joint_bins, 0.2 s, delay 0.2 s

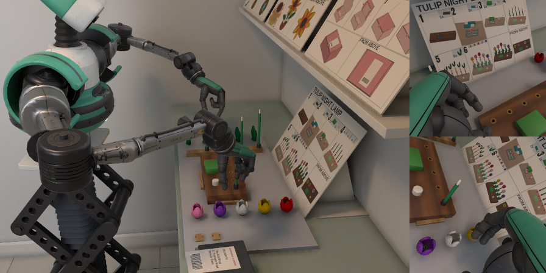R joints 75 67 -77 111 89 -52 -12, 472 -188 155, 0 0 -100, 61 79 0, 47, tips 15 16 125, 24 77 125, 6 78 126, -10 40 66, -21 39 59. L joints 93 93 -101 131 81 -34 48, 411 214 189, -1 -53 -85, -100 4 -1, 12, tips 15 -28 124, 15 -66 125, 7 -43 74, -10 -40 66, -21 -39 59. Torso joints 319. Base. Camera 456 -1187 723, -5 91 -40, 100 4 -2

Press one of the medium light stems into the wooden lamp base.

128 128 128 128 128 128 128 125 128 128 128 128 128 128 128 128 128 128 128 128 128 128 128 122 129 111 117 138 144 99 32 128 128 128 128 128 128 128 128 128 128 128 128 128 128 128 128 128 128 128
